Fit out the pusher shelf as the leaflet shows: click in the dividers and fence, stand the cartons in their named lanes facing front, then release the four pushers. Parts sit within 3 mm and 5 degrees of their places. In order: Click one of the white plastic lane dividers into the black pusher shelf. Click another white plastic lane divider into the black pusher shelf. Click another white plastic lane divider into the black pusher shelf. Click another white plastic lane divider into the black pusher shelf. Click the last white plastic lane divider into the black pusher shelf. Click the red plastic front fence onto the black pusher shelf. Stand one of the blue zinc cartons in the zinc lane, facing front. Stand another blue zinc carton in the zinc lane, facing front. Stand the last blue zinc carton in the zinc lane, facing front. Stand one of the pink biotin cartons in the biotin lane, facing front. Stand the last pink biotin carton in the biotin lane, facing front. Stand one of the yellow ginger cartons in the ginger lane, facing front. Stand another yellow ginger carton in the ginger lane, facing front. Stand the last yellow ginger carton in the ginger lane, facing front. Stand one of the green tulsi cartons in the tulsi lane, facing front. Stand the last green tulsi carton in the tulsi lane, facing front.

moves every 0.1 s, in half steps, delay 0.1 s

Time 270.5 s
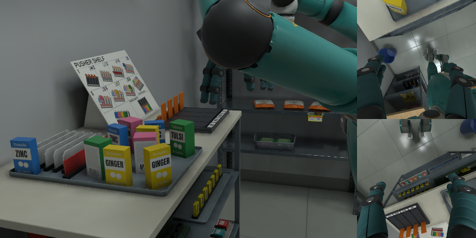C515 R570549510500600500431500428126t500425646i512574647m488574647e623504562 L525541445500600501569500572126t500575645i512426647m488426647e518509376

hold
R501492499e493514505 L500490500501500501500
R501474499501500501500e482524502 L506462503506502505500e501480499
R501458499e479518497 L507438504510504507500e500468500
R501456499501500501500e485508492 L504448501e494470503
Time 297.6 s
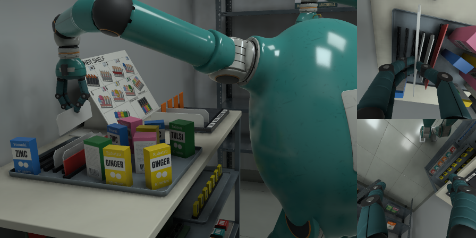C515 R613541589500600500406500465126t500425646i512574647m488574647e685502597 L421561519498600500598502482000t500505645i512492646m488491646e465500459

L593482593500454503500
L595494595500452503500
L595500595501452501500
L596502596500452500500
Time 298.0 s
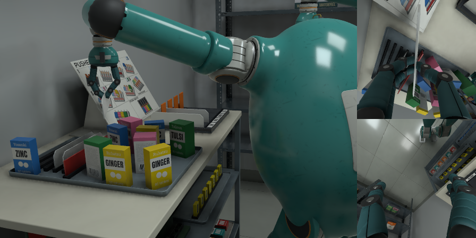C515 R614541589500600500406500465126t500425646i512574647m488574647e685502597 L441558540495600499599505515000t500505645i512492646m488491646e461502466

L598502595500452500500
L596500596500452503500e471538609
L595500595500452503500
L598500595500452500500
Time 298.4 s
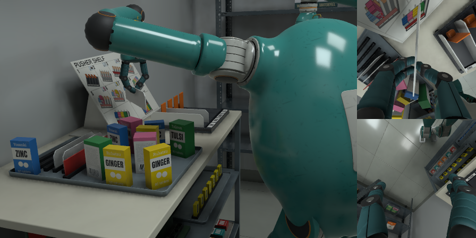C515 R613541589500600500406500465126t500425646i512574647m488574647e685502597 L462558561494600498587506549000t500505645i512492646m488491646e453510486

L595500592500452500500
L595500595499452501500
L595502595499452501500
L598502595499452501500e548496622
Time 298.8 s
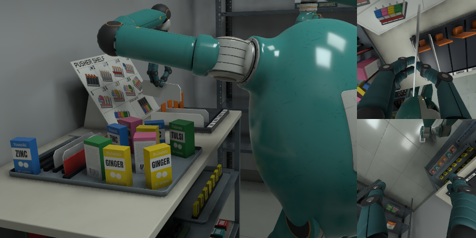C515 R613541589500600500406500465126t500425646i512574647m488574647e685503597 L483558581495600495565507576000t500505645i512492646m488491646e454516515

L587500585499456501500e553480600
L576502574500462500500e554486587
L556516554500472500500
L534528534500482500500
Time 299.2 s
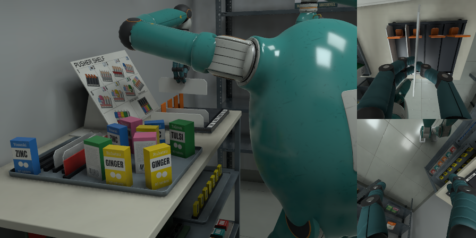C515 R614541589500600500406500465126t500425646i512574647m488574647e685503597 L499558598496600493541508591000t500505645i512492646m488491646e466514539

L516546518
L506566505
L501572499
L499564499
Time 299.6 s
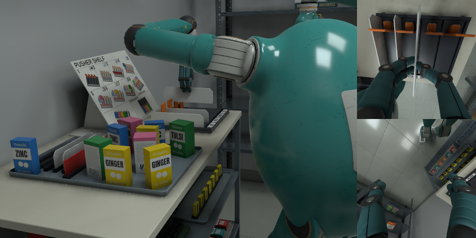C515 R613541589500600500406500465126t500425646i512574647m488574647e685503597 L504570603496600492533508594000t500505645i512492646m488491646e469519544

L500546500t500473482i500524487m500523487
L501528499
L500512500
L500504500
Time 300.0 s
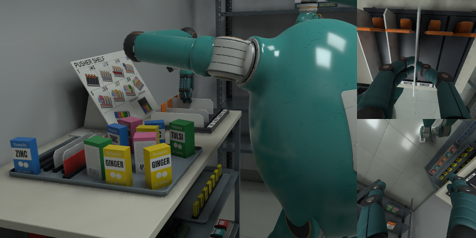C515 R613541589500600500406500465126t500425646i512574647m488574647e685503597 L504579603496600493534508594000t500505645i512492646m488491646e468524544

L500500500
hold
L500500500
L499506501500498500500
L500514503501498499500
L500518503
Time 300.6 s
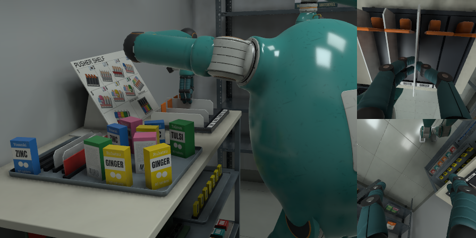C515 R613541589500600500406500465126t500425646i512574647m488574647e685503597 L504580603496600493533508594000t500505645i512492646m488491646e468525544

L500520500
L500522500
L500524500
L500522500
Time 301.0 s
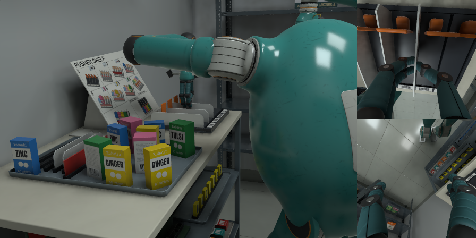C515 R613541589500600500406500465126t500425646i512574647m488574647e685503597 L504584603497600493533507594000t500505645i512492646m488491646e467527544

L501520499
L499508499
L501494499t500472481m500523488
L501492499
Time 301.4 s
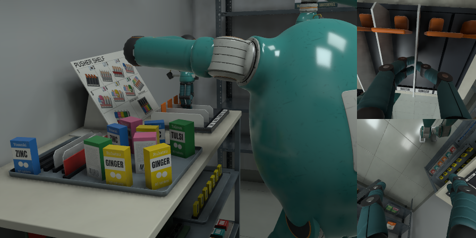C515 R614541589500600500406500465126t500425646i512574647m488574647e685503597 L504585603496600494533507594000t500505645i512492646m488491646e467527544

L501492499
hold
hold
L501496499t500478487i500518491m500517492
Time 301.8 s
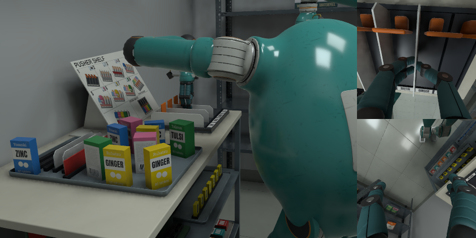C515 R613541589500600500406500465126t500425646i512574647m488574647e685503597 L504585603497600493533507594000t500505645i512492646m488491646e467527544

L501498499t500492497i500506498m500506498
Lt500501500i500499500m500499500
Lt500502500i500498500m500498500
L501494499t500503499i500497499m500497499
L500490500t500503499i500496499m500496499
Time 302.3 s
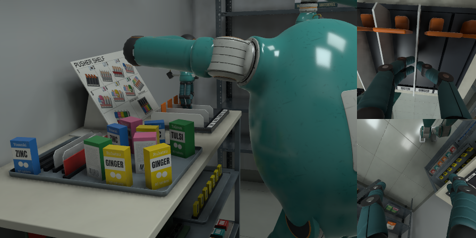C515 R613541589500600500406500465126t500425646i512574647m488574647e685503597 L504585603497600493533507594002t500508646i512489647m488489646e467527544

L500480500t500513499i500490500m500490500
L499470499t500512501i500492501m500493501
L494452495500502500500t500509501
L485442487500506500500i500498500
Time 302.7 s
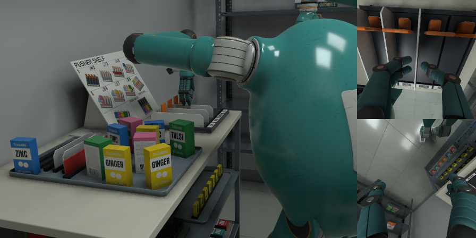C515 R613541589500600500406500465126t500425646i512574647m488574647e685503597 L504579603497600494533507594020t500519645i512482647m488482646e467525543

L467452468500516500500m500499500
L449474446500526500500
L429492424501536499500
L415498409501544499500e448480385
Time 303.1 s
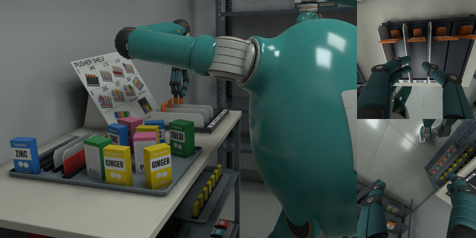C515 R614541589500600500406500465126t500425646i512574647m488574647e685503597 L495571594496600495547507588023t500520646i512481646m488481646e463521536

L411500402501548499500
L409498401501548499500
L408500402501548499500
L406500401500548500500
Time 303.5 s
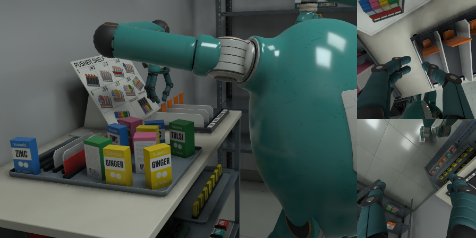C515 R613541589500600500406500465126t500425646i512574647m488574647e685503597 L476571573495600497574505567023t500520646i512481646m488481646e453516509

L408500402499548499500
L409500404500548497500
L409500404501548499500
L408498402501548499500
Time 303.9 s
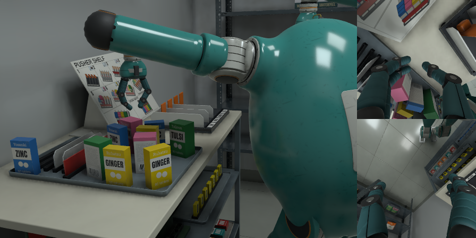C515 R613541589500600500406500465126t500425646i512574647m488574647e685503597 L458571554496600499591505541023t500520646i512480646m488481646e454509481

L408498402499550499500e539468419
L408500402499550499500e535478432
L409500404500548497500e531484445
L409502404499548499500
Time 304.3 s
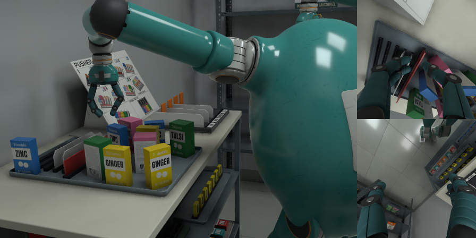C515 R614541589500600500406500465126t500425646i512574647m488574647e685503597 L436571529497600500600503501023t500520646i512480646m488481646e463502462

L420516413499544499500
L432526427499538499500
L451526450500526500500
L469520469499516501500
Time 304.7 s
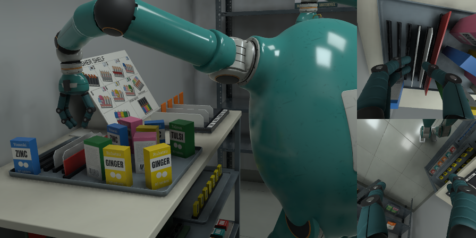C515 R613541589500600500406500465126t500425646i512574647m488574647e685502597 L420574511499600500596501472023t500520646i512480646m488480646e467500456

L487512485499508501500
hold
L500500500500500500500
hold
L500502500t500495500i500504500m500504500
L504512498i500505500m500505500
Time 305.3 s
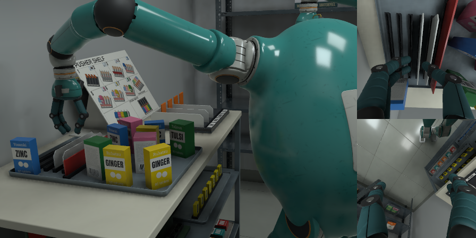C515 R613541589500600500406500465126t500425646i512574647m488574647e685502597 L418576508499600500594501467023t500520646i512480646m488480646e467500456

L508522497t500495500
L508532497499500499500t500495500i500505500m500505500
L507538498t500495500i500505500m500505500
L506532500t500495500i500505500m500505500
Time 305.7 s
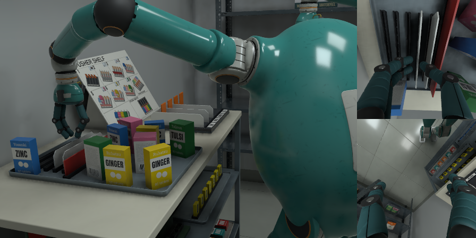C515 R614541589500600500406500465126t500425646i512574647m488574647e685502597 L419581508499600499594501467012t500515646i512485647m488485647e466500456

L503522500t500495500i500505500m500505500
L501512499t500495500i500505500m500505500
Lt500495500i500505500m500505500
L500500500t500499500i500501500m500501500
